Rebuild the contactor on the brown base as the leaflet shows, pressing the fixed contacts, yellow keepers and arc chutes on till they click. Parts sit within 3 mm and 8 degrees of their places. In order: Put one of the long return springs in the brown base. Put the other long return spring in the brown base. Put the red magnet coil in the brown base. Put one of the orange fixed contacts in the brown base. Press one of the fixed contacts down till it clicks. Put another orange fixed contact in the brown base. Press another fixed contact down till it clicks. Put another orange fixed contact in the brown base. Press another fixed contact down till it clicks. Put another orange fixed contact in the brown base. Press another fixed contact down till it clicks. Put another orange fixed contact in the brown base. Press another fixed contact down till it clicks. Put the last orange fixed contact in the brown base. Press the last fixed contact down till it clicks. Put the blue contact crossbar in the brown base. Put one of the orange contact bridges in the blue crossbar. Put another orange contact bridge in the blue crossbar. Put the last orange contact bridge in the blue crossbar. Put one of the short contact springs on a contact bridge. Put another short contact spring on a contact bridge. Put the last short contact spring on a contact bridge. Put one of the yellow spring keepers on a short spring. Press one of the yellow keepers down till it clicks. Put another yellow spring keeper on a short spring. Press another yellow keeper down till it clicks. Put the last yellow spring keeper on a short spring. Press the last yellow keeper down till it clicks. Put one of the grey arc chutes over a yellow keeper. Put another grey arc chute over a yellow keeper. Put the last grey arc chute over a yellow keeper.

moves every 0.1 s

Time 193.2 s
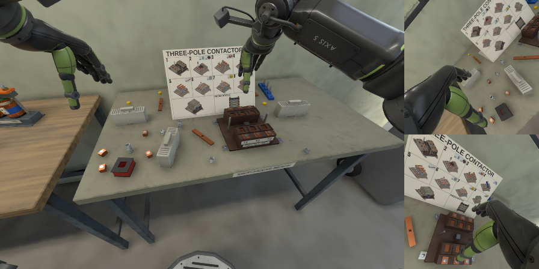C544 R533553367500600500509500600096t515488623i521606624m504606625r487607622l472604602e589531298 L438542330500600500491500400096t515512623i521394624m504394625r487393622l472396602e384508251

R501499499 L501499499
R501496499 L501496499
R501490499e500491500 L501490499e500491500
R501482498e500483500 L501482498e500482500
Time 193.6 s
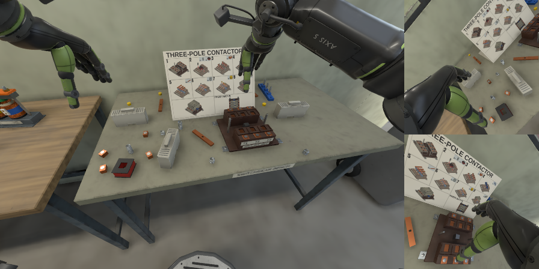C544 R533552367500600500509500600096t515488623i521606624m504606625r487607622l472604602e589532298 L438542330500600499491499400096t515512623i521394624m504394625r487393622l472396602e384509251

R501476498e500478500 L501476498e500478500
R501473499e498476500 L501472499e501477500
R501474499e498477500 L501474499e501478500
R501478499e500480500 L501479499e500479500
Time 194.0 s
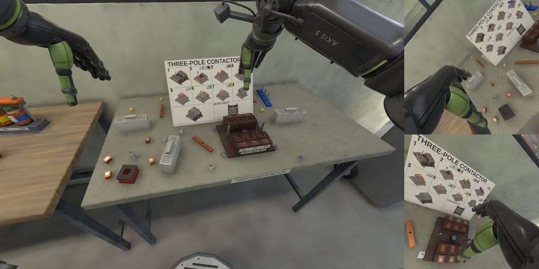C544 R533551367500600500509500600096t515488623i521606624m504606625r487607622l472604602e589531298 L438540330500600500491500400096t515512623i521394624m504394625r487393622l472396602e384508251

R501480499e500481500 L501480498e500480500
R501481499e501481500 L501480499e500480501
R501486498e502483500 L501485499e498482501
R501493498 L501493498
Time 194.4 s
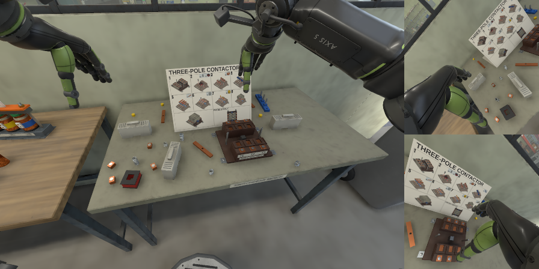C544 R533553367500600500509500600096t515488623i521606624m504606625r487607622l472604602e589531298 L438542330500600500491500400096t515512623i521394624m504394625r487393622l472396602e384508251

R501498499
hold
hold
hold
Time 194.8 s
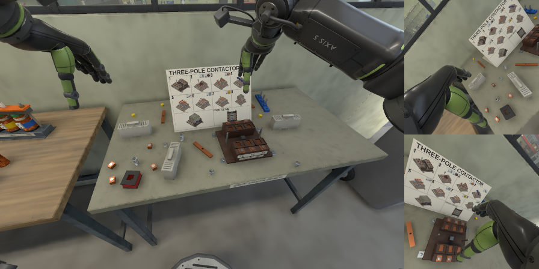C544 R533552367500600500509500600096t515488623i521606624m504606625r487607622l472604602e589531298 L438542330500600499491500400096t515512623i521394624m504394625r487393622l472396602e383508251

hold
Lr500502500
Li501500500m501500500r500520501l501508504
Li502500500r501551487l503537506
Li502500500m502500500r502561457l507560486
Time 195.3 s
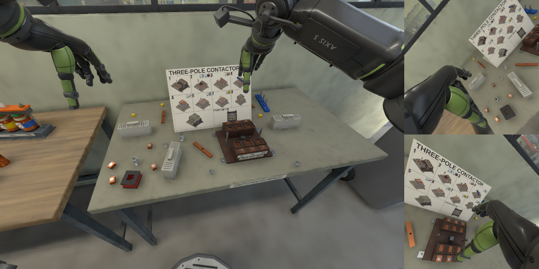C544 R533552367500600500509500600096t515488623i521606624m504606625r487607622l472604602e589531298 L438542330500600499491499400096t515512623i523395624m505394625r488435615l473424609e384508251

Lr502539448l506551460
Lr502513465l506523456
Lr501500486l501503473
Lr500500495l500500492
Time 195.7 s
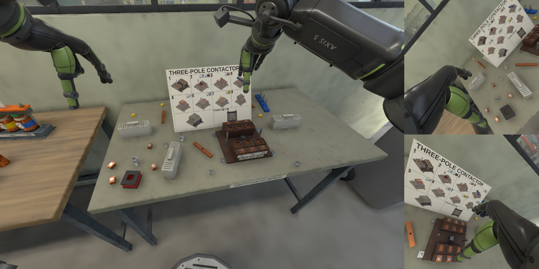C544 R533552367500600500509500600096t515488623i521606624m504606625r487607622l472604602e589531298 L438542330500600499491500400096t515512623i523394624m506394625r490460568l479461562e384508251

Ll500500498
L499499499500499500500l500500498
L494501499500498500500
L488503500500496499500
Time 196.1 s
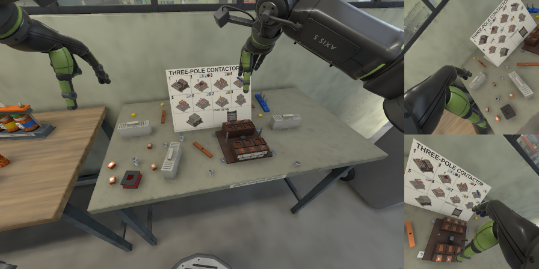C544 R533552367500600500509500600096t515488623i521606624m504606625r487607622l472604602e589531298 L436543330501600499493499400096t515512623i523394624m506394625r490460566l479461560e383508250

L481505500500493499500
L475507499500491499500e491510491
L471511498500489498500e490513489
L467515498500488498500e488519490
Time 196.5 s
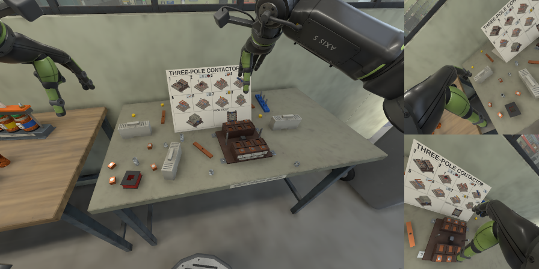C544 R533553367500600500509500600096t515488623i521606624m504606625r487607622l472604602e589531298 L424548330504600499508499400096t515512623i523394624m506394625r490460566l479461560e379514247

L466520498499487498500e487523491
L467524498499486497500e487526493
L469529497498486497500e487530494
L473532497497487497500e488532497
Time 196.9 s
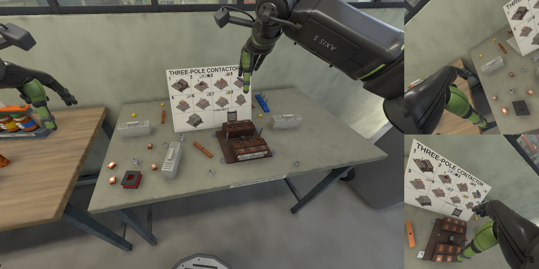C544 R533553367500600500509500600096t515488623i521606624m504606625r487607622l472604602e589531298 L410560330510600498528496404096t515512623i523394624m506394625r490460566l479461560e373526243

L479536498497489497500e490533501
L486539500496490497500e491535505
L493540502496491498500e493536509
L501539503497492499500e496535514
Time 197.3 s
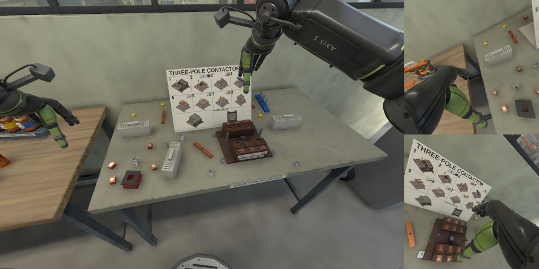C544 R534553367500600500509500600096t515488623i521606624m504606625r487607622l472604602e590531298 L405578331515599495542489410096t515512623i523394624m506394625r490460566l479461560e369542245

L509537505497494499500e498534519
L515534507497497500500e501534523
Re498499501 L520530509498499502500e504530526
L524526510499499503500e505525527
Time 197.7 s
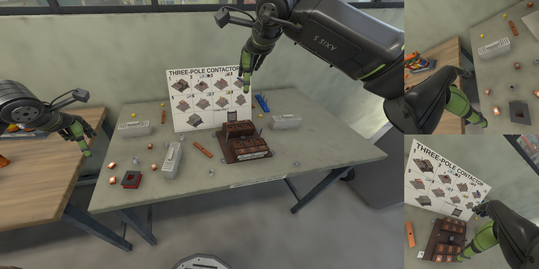C544 R534553367500600500509500600096t515488623i521606624m504606625r487607622l472604602e590531298 L411592334515599492546486412096t515512623i523394624m506394625r490460566l479461560e369556255

L527520511501500504500e507519528
L527517509501502504500e510515528
L526512508502502504500e511511527
L525509508503502505500e510507525
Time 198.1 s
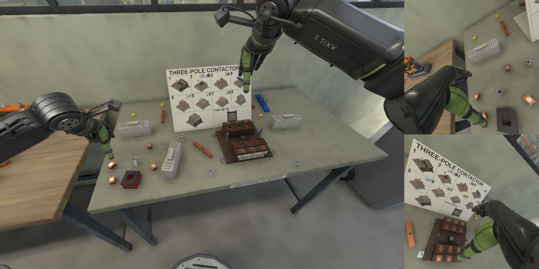C544 R533552367500600500509500600096t515488623i521606624m504606625r487607622l472604602e589530298 L422599339508599494545491411096t515512623i523394624m506394625r490460566l479461560e373563267

L523505507503502505500e510505523
L520503506503502504500e510503520
L517502504503502503500e509501516
L513500503502502503500e506500512
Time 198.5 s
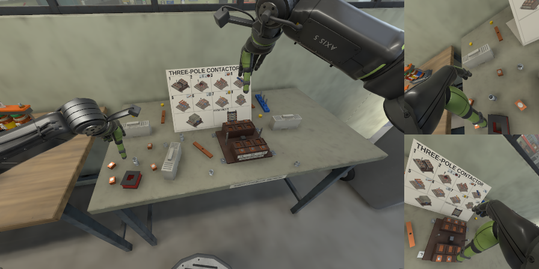C544 R533553367500600500509500600096t515488623i521606624m504606625r487607622l472604602e589531298 L430602342502600498542497409096t515512623i523394624m506394625r490460566l479461560e377564275

L509499502502502502500e504500508
L505499500501501501500
hold
hold
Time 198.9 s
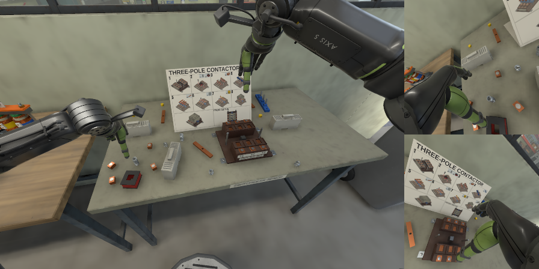C544 R533552367500600500509500600096t515488623i521606624m504606625r487607622l472604602e589530298 L432601343501600499541499409096t515512623i523394624m506394625r490460566l479461560e378564278

L501499499
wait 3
L502498498
hold
hold
L501498499
hold
hold
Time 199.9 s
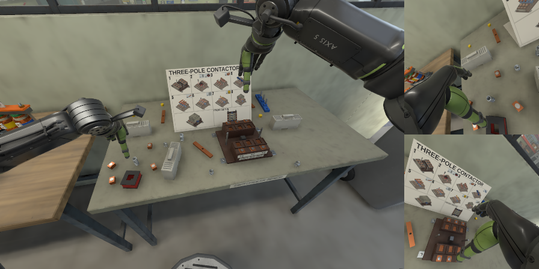C544 R533552367500600500509500600096t515488623i521606624m504606625r487607622l472604602e589530298 L432601342501600499541499409096t515512623i523394624m506394625r490460566l479461560e378564278

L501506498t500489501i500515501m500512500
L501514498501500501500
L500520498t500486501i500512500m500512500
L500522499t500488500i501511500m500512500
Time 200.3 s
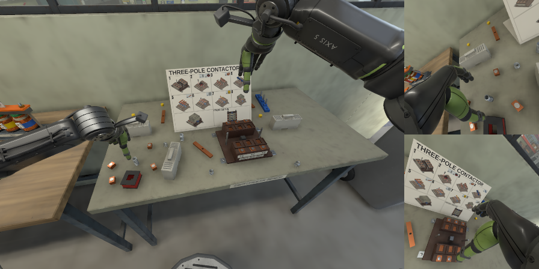C544 R533552367500600500509500600096t515488623i521606624m504606625r487607622l472604602e589530298 L432607342500600500541500409077t515500624i523410625m506406625r490460566l479461560e378566277

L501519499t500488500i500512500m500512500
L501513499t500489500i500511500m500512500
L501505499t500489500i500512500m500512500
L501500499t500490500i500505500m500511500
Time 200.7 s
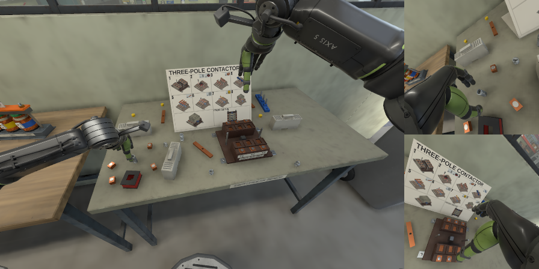C544 R533552367500600500509500600096t515488623i521606624m504606625r487607622l472604602e589530298 L432613342500600500541500409047t515485625i524425626m506422625r490460566l479461560e378568276

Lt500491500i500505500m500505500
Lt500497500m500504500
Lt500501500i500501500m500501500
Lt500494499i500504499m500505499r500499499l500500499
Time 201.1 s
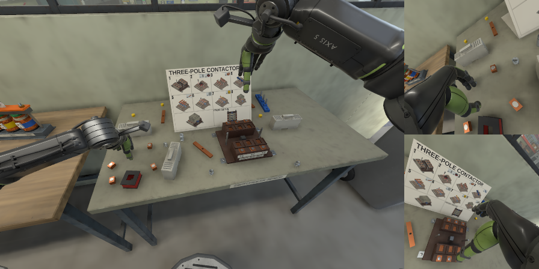C544 R533552367500600500509500600096t515488623i521606624m504606625r487607622l472604602e589530298 L432613342500600500541500409035t515479625i524429626m506429625r490460566l479461560e378568276

L500499500500499500500t500498500i500501500m500501500r500499500
L494498507500495500500
L488496515500490500500i500498500m500498500
L483495521500486500500i500499500
